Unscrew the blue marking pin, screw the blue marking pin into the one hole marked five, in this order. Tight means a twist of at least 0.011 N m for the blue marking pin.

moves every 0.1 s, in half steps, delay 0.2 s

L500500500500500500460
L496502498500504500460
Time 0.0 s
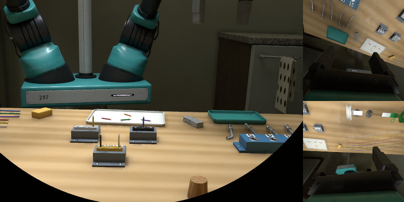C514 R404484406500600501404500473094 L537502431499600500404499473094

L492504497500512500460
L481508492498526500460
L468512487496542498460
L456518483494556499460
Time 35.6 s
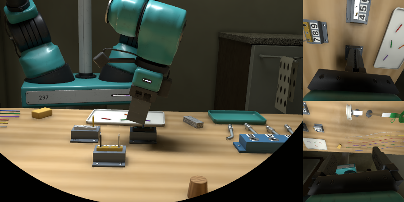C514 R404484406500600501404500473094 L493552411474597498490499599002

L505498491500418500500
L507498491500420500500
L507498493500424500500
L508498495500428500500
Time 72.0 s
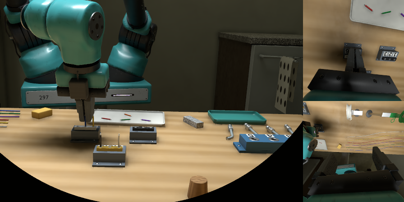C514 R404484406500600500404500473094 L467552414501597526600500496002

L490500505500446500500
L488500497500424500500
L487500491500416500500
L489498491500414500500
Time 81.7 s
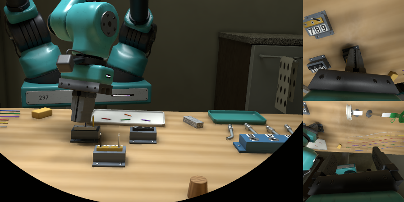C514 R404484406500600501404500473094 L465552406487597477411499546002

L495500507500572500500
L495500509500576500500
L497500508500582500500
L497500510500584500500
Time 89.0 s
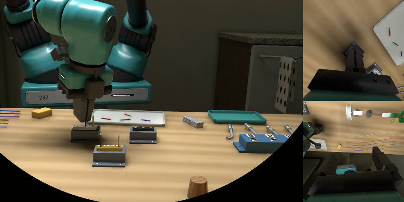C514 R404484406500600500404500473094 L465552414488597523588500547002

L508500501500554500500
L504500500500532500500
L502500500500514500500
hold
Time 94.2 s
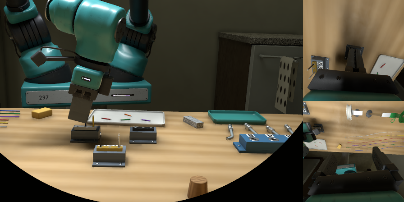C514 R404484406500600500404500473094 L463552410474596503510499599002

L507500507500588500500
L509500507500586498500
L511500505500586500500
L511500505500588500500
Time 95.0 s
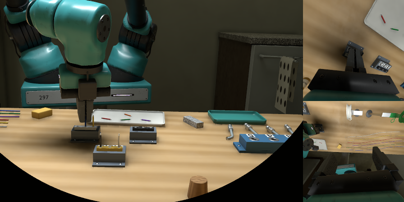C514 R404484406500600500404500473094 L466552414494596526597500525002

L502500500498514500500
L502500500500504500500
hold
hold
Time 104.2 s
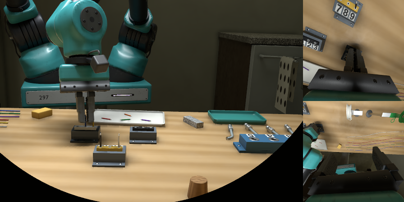C514 R404484406500600501404500473094 L468552406508597475405500469005

L498500498500528500500
L494500499500548500500
L492500501500562500500
L492500501500568500500
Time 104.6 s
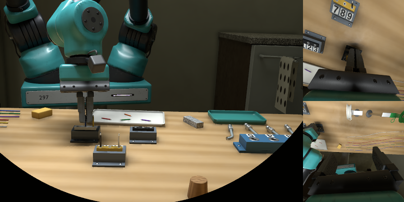C514 R404484406500600501404500473094 L467552406504597474401500484002

L492500503502572500500
L492500503502570498500
L494500505500568498500
L494500505500570500500
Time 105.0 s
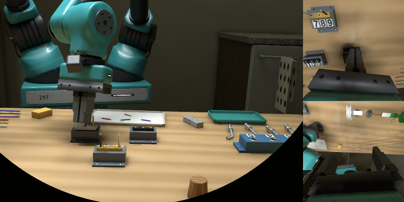C514 R404484406500600501404500473094 L465552406490597476406499535002

L495500507502572500500
L497500508500574498500
L497500508500578498500
L497500510500584498500
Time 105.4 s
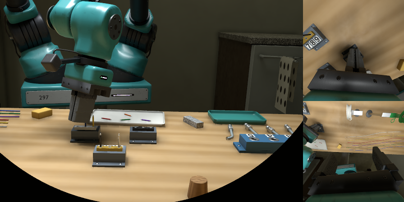C514 R404484406500600501404500473094 L464552407480597483431499573002

L499500510500584500500
L501500510500586500500
L503500512500588498500
L505500512500586498500
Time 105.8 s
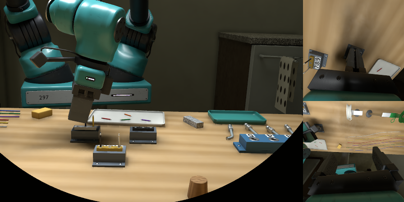C514 R404484406500600501404500473094 L463552410474596499494500600002

L505500510500586500500
L507500509500588500500
L509500509500588498500
L511500507500586498500
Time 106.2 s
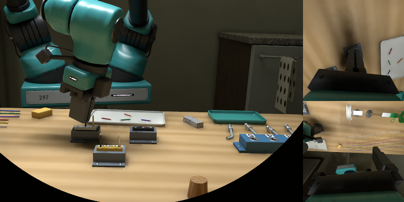C514 R404484406500600500404500473094 L463552412478596515556500583002

L511500507500588500500
L513500505500586500500
L512500503502576500500
L508500501502554498500
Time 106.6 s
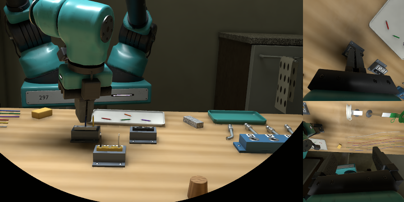C514 R404484406500600501404500473094 L465552414490597524592500539002

L504500500500530498500
L502500500500512500500
L502500500500504500500
hold
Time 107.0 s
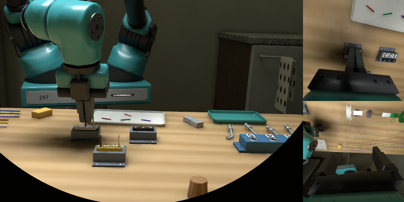C514 R404484406500600501404500473094 L467552414501597526600500497002

hold
L496500504500486500510
L495500507500470500506
L490500503500446500500
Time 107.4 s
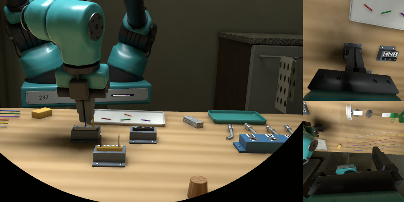C514 R404484406500600501404500473094 L467552414501597526600500496002

L488500499500424500500
L485500494500416500500
L489500489500414500500
L493500487500414500500
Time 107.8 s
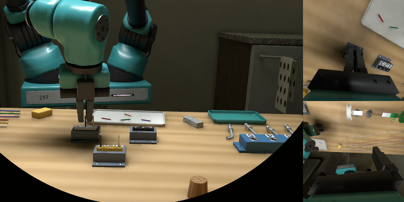C514 R404484406500600501404500473094 L465552415491597524594500533006

L495500488498416500500
L495500488498414500500
L497498486500414500500
L499500486500414500500
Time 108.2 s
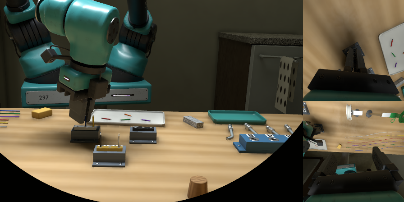C514 R404484406500600501404500473094 L463552412478597512548500588006

L501500488500416500500
L503498488498414500500
L503500488498414500500
L503500488500418500500
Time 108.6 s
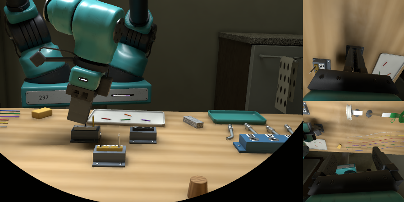C514 R404484406500600501404500473094 L463552409474597499493500600006

L505500489500424500500
L505500489498426500500
L507500491498430500500
L509500493500430500500
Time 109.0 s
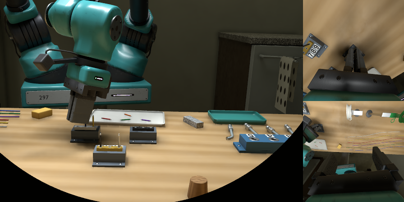C514 R404484406500600501404500473094 L464552407481597483431500573006

L512500497500430500500
L510500499498430500500
L510500501498428500500
L510500503500428500500
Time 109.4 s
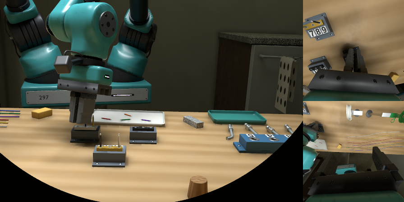C514 R404484406500600501404500473094 L465552405491597476406500535006

L510500503500434500500
L506500503498450500500
L504500504498470500500
L502500502500486500500
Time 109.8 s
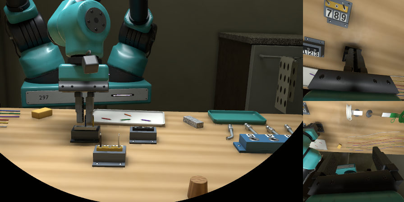C514 R404484406500600501404500473094 L468552406504597475401500483006

hold
hold
L498500498500514500494
L496500498500528500500
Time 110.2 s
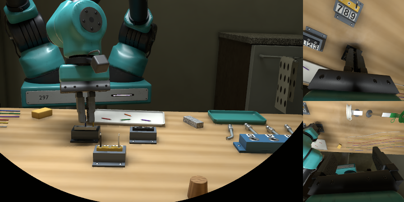C514 R404484406500600501404500473094 L468552406508597475405500469006

L494500499500546500500
L492500499500564500500
L490500501500570500500
L490500503502568500500
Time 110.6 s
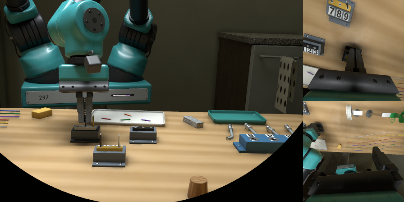C514 R404484406500600501404500473094 L467552406501597474400500496002

L492500503502568500500
L492500505500570500500
L493500507500570500500
L493500507500572498500
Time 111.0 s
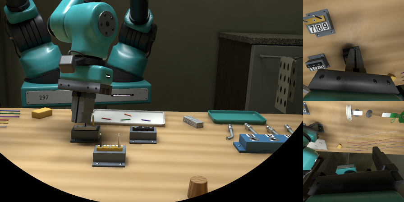C514 R404484406500600501404500473094 L465552406489597476409499540002

L495500507502572498500
L495500509502576500500
L497500510500582500500
L497500510500586500500
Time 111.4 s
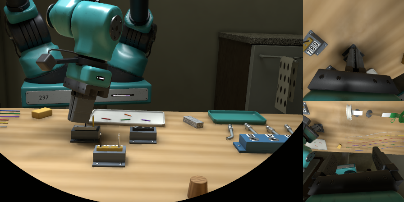C514 R404484406500600501404500473094 L463552408479597485442500582002

L499500512500586498500
L501500512500588498500
L503500512500586500500
L505500510500586500500
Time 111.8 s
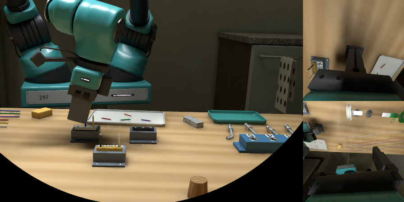C514 R404484406500600500404500473094 L462552411474597503510500599002

L507500509500586500500
L509500507500586500500
L509500507500584500500
L511500505498586498500
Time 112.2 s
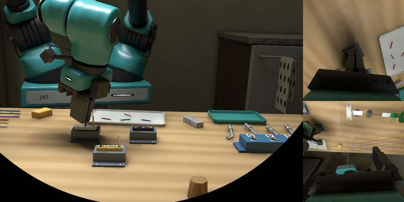C514 R404484406500600501404500473094 L463552413481596518569500573002

L510500503498586500500
L510500501500580500500
L508500499500556500500
L504500500500532500500
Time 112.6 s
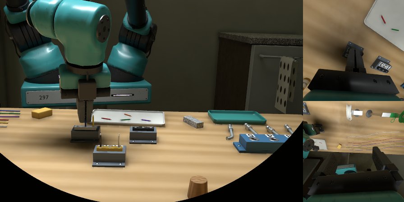C514 R404484406500600501404500473094 L466552414495597526598500517002

L502500498500514500500
L500500498
L498500498498500500500
hold
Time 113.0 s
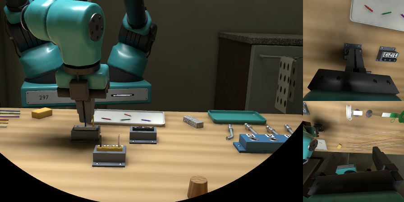C514 R404484406500600501404500473094 L467552414501596527600500496002

hold
L496500502498486500510
L494500505498470500506
L490500503500446500500
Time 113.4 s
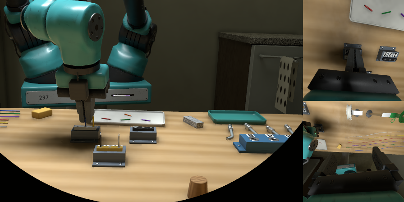C514 R404484406500600501404500473094 L467552414501596526600500495002

L488500497500426500500
L487498493498418500500
L489498491498412500500
L491500489500412500500
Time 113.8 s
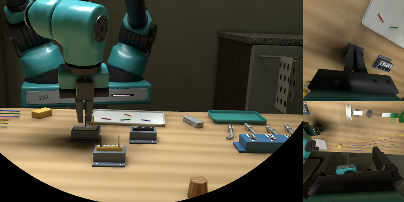C514 R404484406500600501404500473094 L464552415490597524592500540006

L495502486500416500500
L497500486500416500500
L499498486498414500500
L499500488498414500500
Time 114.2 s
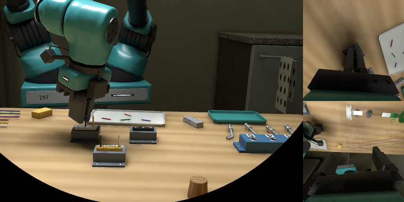C514 R404484406500600501404500473094 L463552412478597513548499588006

L501500488500416502500
L501498488500414502500
L503500488500414500500
L503500488500420498500
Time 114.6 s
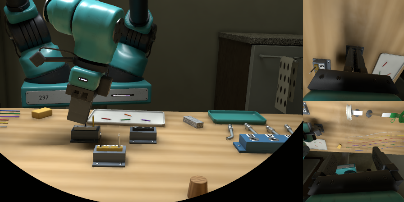C514 R404484406500600501404500473094 L463552409474597497485499599006

L505500489498424500500
L505500491498426500500
L509500491500428500500
L509500493500430500500
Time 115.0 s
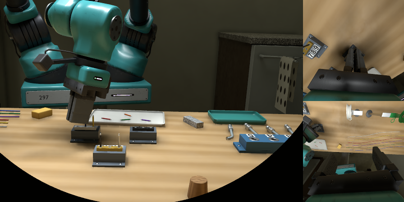C514 R404484406500600501404500473094 L463552407480597484437500577006

L510500497498432500500
L510500499498432500500
L512500501500430500500
L510500503500426500500
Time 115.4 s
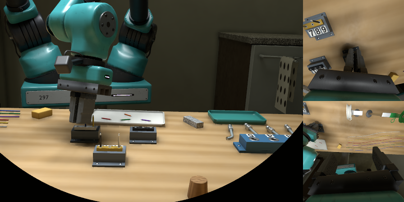C514 R404484406500600501404500473094 L465552406491597476406500534006

L508500503500434500500
L506500503498450500500
L504500502498470500500
hold
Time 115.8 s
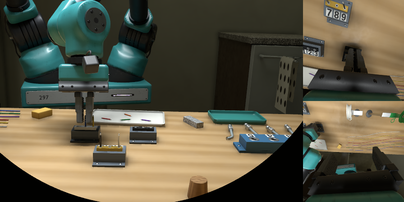C514 R404484406500600501404500473094 L467552406504597475402500483006

hold
L500500500502512500494
L498500500502528500500
L496500500500548500500
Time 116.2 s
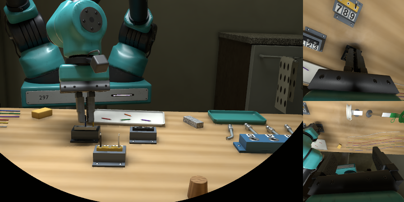C514 R404484406500600501404500473094 L468552406508597475405500470006

L492500501500562500500
L492500501502568500500
L492500503502570500500
L492500505500572500500
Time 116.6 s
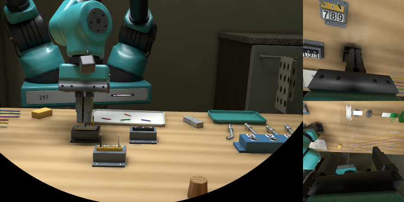C514 R404484406500600501404500473094 L467552406499597474400499502002

L493500507500570498500
L495500507502570498500
L495500509502572498500
L497500508500572500500
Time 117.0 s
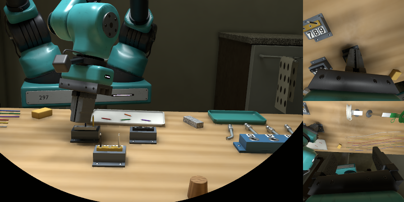C514 R404484406500600501404500473094 L465552407486596478415500552002

L497500510502574500500
L497500510502580498500
L497500512500586498500
L499500514500586500500
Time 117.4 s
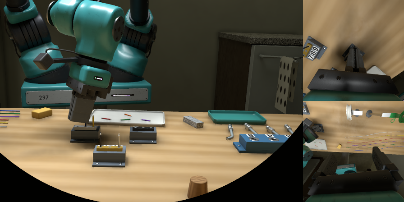C514 R404484406500600501404500473094 L463552408476596489455499589002

L501500514502586500500
L503500514502586500500
L505500512502586500500
L507500511502588500500
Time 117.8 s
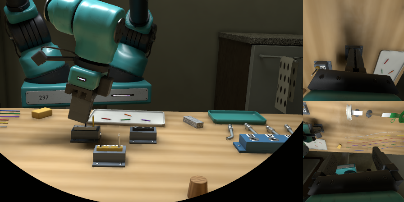C514 R404484406500600501404500473094 L463552411475597507526500597002

L509500511500586498500
L509500509500584498500
L511500509502584500500
L513500507502586500500
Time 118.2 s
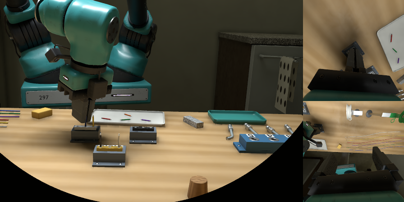C514 R404484406500600501404500473094 L464552413485597520580500561002

L513500505502578500500
L508500503502554498500
L504500502500530498500
L502500502500512500500
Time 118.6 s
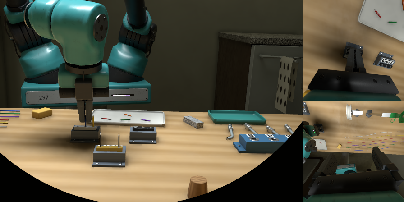C514 R404484406500600501404500473094 L466552414499597526600500505002

hold
hold
L498500504500488500510
L495500507500472500506
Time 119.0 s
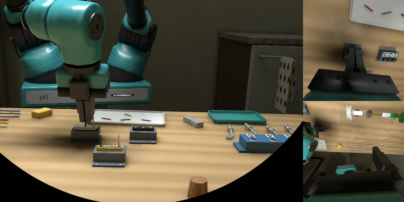C514 R404484406500600501404500473094 L467552415501597525600500496002

L488500503500446500500
L486500497500424500500
L487500493500416500500
L489500489500412500500
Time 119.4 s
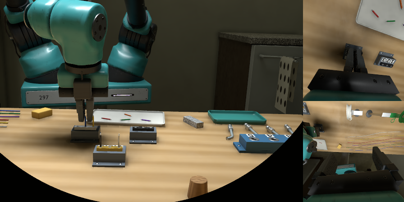C514 R404484406500600501404500473094 L465552415495597525598500518006

L493502487500414500500
L495500486500416500500
L497500486500414500500
L499498486498414500500
